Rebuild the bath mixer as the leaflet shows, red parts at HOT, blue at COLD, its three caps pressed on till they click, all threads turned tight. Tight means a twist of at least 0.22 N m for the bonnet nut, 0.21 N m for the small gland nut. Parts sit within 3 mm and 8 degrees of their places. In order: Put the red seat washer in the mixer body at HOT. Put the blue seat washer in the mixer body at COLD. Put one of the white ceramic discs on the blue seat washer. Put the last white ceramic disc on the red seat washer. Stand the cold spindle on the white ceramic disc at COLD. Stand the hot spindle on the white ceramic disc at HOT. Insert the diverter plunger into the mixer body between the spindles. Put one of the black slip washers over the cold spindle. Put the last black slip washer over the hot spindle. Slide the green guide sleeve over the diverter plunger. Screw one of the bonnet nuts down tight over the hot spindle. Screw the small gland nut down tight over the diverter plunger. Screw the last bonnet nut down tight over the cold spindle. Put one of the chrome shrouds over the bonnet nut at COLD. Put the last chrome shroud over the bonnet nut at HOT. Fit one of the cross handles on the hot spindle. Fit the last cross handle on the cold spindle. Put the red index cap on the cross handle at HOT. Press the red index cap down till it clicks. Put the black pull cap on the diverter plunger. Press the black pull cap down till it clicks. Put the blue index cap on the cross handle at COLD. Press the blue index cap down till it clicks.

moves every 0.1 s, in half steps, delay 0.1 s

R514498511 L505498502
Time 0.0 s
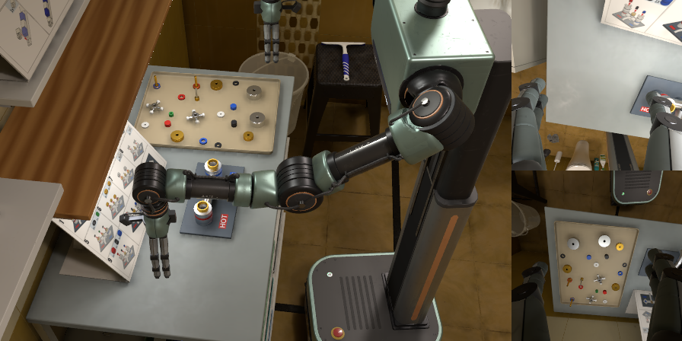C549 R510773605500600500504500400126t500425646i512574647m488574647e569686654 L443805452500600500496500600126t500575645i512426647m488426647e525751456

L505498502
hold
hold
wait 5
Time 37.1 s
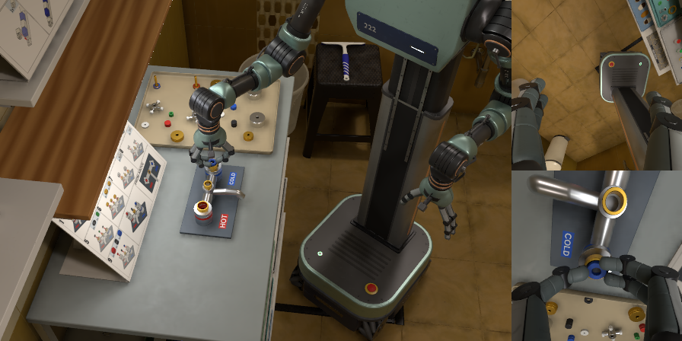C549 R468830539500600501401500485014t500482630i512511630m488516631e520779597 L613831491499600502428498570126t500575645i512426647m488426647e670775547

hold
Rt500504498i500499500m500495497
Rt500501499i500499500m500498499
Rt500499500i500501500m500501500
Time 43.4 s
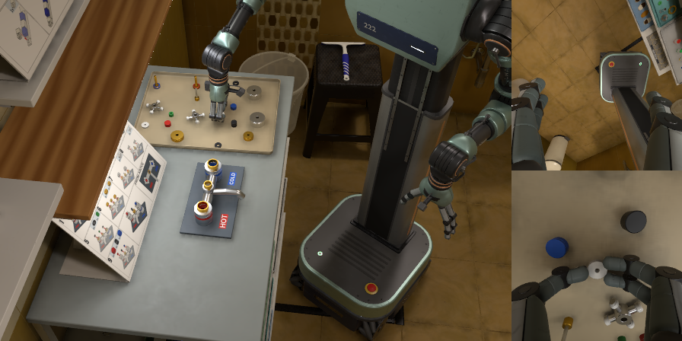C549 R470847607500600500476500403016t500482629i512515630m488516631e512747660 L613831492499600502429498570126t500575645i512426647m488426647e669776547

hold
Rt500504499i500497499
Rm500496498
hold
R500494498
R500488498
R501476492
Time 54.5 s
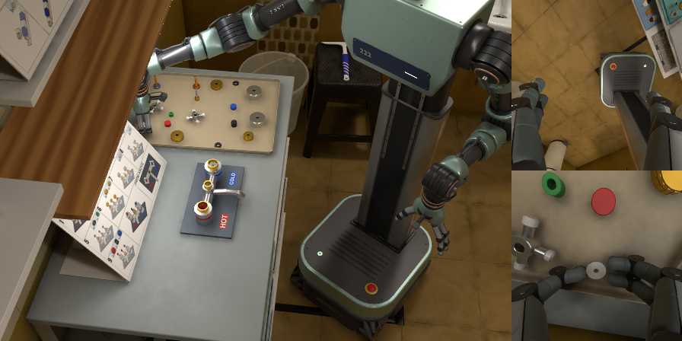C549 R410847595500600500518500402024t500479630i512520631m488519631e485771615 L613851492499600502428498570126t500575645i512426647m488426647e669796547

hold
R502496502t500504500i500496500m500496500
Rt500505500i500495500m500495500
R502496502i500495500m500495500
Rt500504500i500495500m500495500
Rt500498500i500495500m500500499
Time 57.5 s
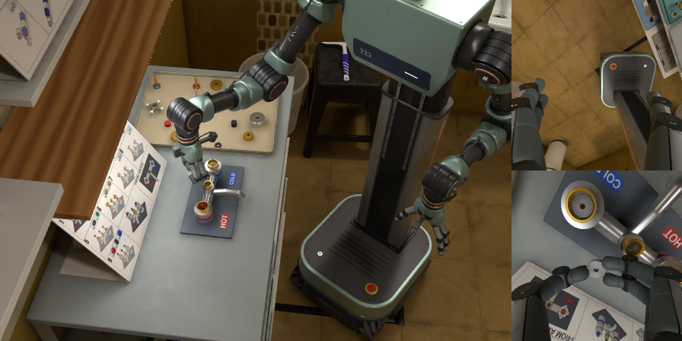C549 R455828525500600500554500416015t500482630i512514630m488515631e508789581 L613851491499600502429498570126t500575645i512426647m488426647e669795547

R529492409498484500500
R522496428498484500500
R514500447498486500500
R508504469500490500500
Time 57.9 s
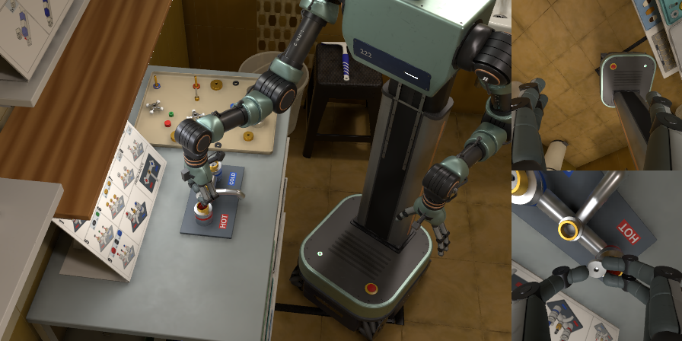C549 R462827505501600500564500423015t500482630i512514630m488515631e513784564 L614851491499600502429498570126t500575645i512426647m488426647e669795547

R503502486
hold
R502498502498500502500
hold
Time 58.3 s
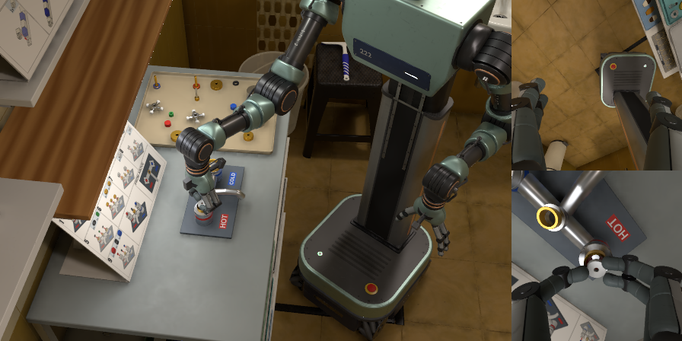C549 R462827500500600500567500426015t500482630i512514630m488515631e513782561 L613851491499600502428498570126t500575645i512426647m488426647e670795547

hold
hold
R500498502
R498498504
hold
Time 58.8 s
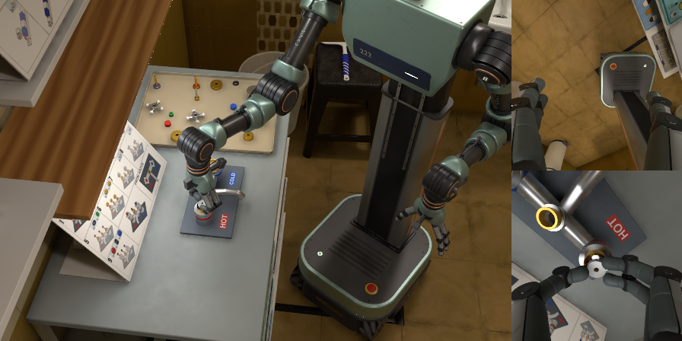C549 R463827501500600500567500426015t500482630i512514630m488515631e514782561 L613851491499600502429498570126t500575645i512426647m488426647e670795547

hold
hold
R502502500
R502506500
R502508502
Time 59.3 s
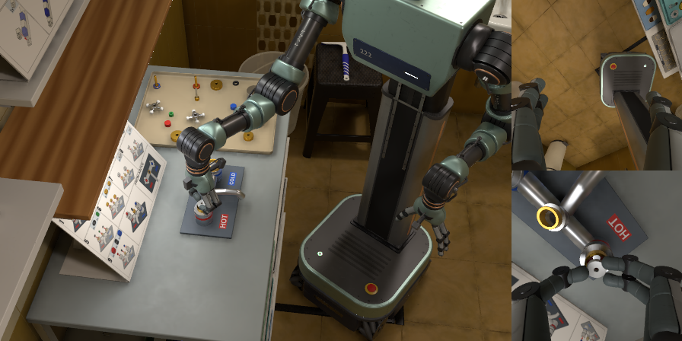C549 R462828501500600500567500426015t500482630i512514630m488515631e513782561 L613851491499600502429498570126t500575645i512426647m488426647e670795547

R502508502
R502506502
R502504502
hold
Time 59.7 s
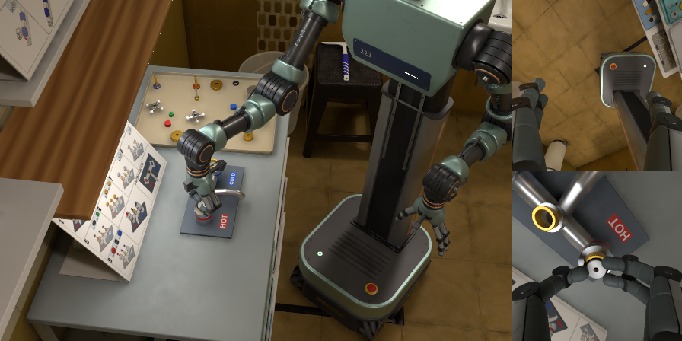C549 R462830501500600499567500426015t500482630i512514630m488514630e514782561 L614851491499600502429498570126t500575645i512426647m488426647e670795547

hold
hold
R500500502
Rt500504498i500498499m500497499
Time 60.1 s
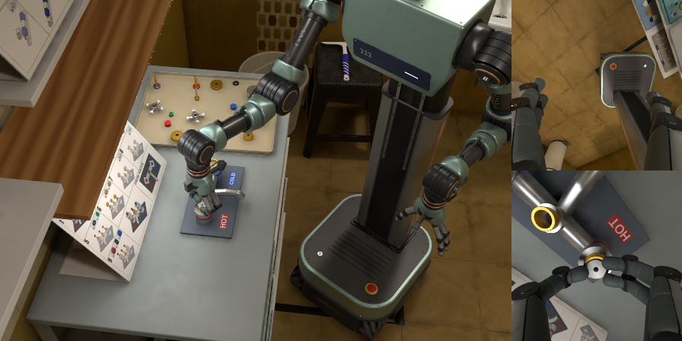C549 R463830501500600500567500426015t500482630i512514630m488514630e514782561 L614851491499600502429498570126t500575645i512426647m488426647e670795547

Rt500501500i500499500m500499500
Rt500499500i500501500m500501500
Rt500497500i500502500m500502500
Rt500496500i500504500m500504500
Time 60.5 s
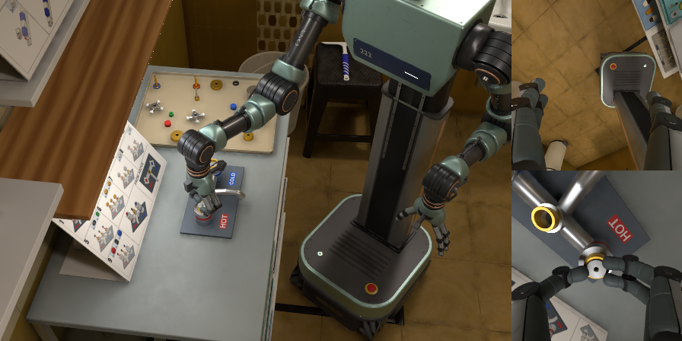C549 R462830501500600500567500426015t500482630i512514631m488515630e514782561 L614851491499600502428498570126t500575645i512426647m488426647e670795547

Rt500496501i500504500
Rt500496501
Ri500503500
Rt500497501i500501500
hold
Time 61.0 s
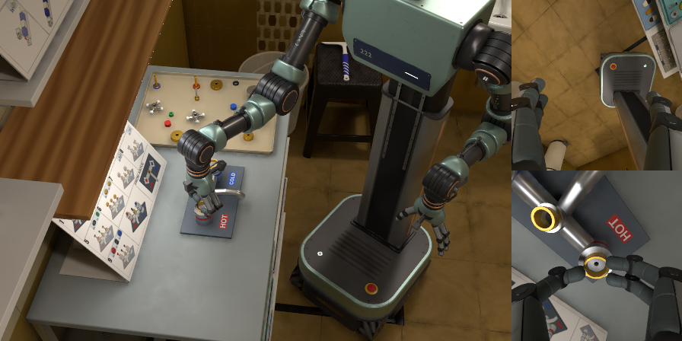C549 R462830501500600500567500426024t500477630i512519630m488518630e514782561 L614851491499600502428498570126t500575645i512426647m488426647e670795547

Rt500498501
Rt500501500
hold
R502496502
R500486506
R497476514502500498500t500501500i500501500m500501500
R489478539502504498500
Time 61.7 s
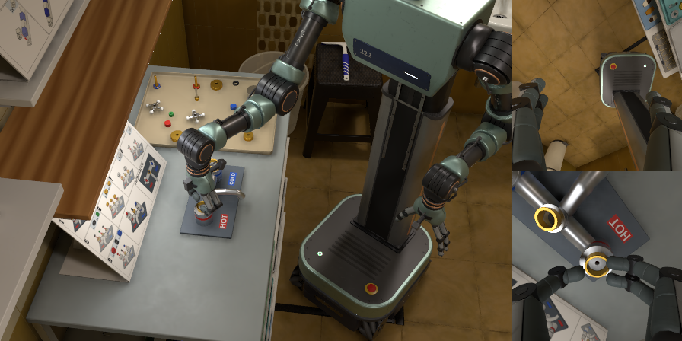C549 R462828502500600500567500426024t500478630i512519630m488519630e513782562 L613851491499600502429498570126t500575645i512426647m488426647e670795547

R479482564500508500500
R471490587500510500500
R466492601500512500500
R466496605500514500500
